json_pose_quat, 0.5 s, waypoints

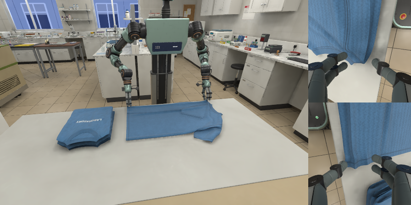R 276 -321 844, 40 0 -92, 92 0 40, 49, tips 0 -34 146, 12 32 147, -12 32 147. L 281 306 844, 40 0 -91, -91 1 -40, 49, tips 0 34 146, 12 -32 147, -12 -32 147. Base. Camera 1308 -268 1412, -87 12 -48, 14 99 -1
{"right": {"position": [0.276, -0.321, 0.844], "rotation": [0.142, 0.692, 0.693, 0.144], "gripper": 0.049, "thumb": [0.000, -0.034, 0.146], "index": [0.012, 0.032, 0.147], "middle": [-0.012, 0.032, 0.147]}, "left": {"position": [0.281, 0.306, 0.844], "rotation": [0.146, -0.690, 0.694, -0.147], "gripper": 0.049, "thumb": [0.000, 0.034, 0.146], "index": [0.012, -0.032, 0.147], "middle": [-0.012, -0.032, 0.147]}, "base": [0.000, 0.000, 0.000]}

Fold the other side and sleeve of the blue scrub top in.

{"right": {"position": [0.324, -0.330, 0.927], "rotation": [0.068, 0.703, 0.704, 0.066], "gripper": 0.050, "index": [0.012, 0.033, 0.147], "middle": [-0.012, 0.033, 0.147]}, "left": {"position": [0.325, 0.319, 0.927], "rotation": [0.067, -0.703, 0.705, -0.069], "gripper": 0.050, "index": [0.012, -0.033, 0.147], "middle": [-0.012, -0.033, 0.147]}}
